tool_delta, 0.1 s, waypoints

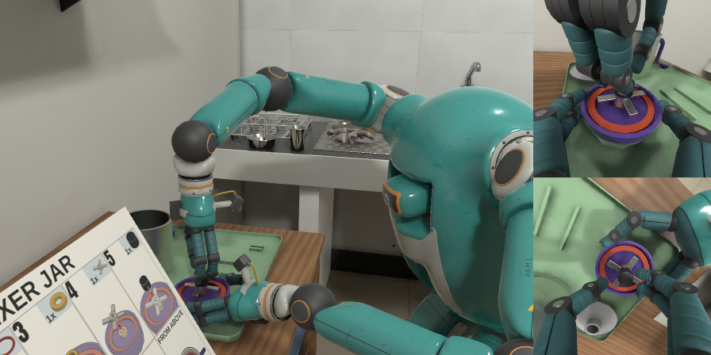R -120 446 817, 0 100 0, 40 0 -91, 38, tips 0 -27 145, 12 27 146, -12 28 146. L -110 495 809, -78 26 57, 58 -7 81, 95, tips 0 57 146, 12 -57 147, -12 -55 147. Base. Camera 533, 0 32 95, 100 0 0

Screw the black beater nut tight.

R497500486500500498549t500472500i500529500m500527500 L499500500500500500486t500473500i500523500m500520500 B500500500
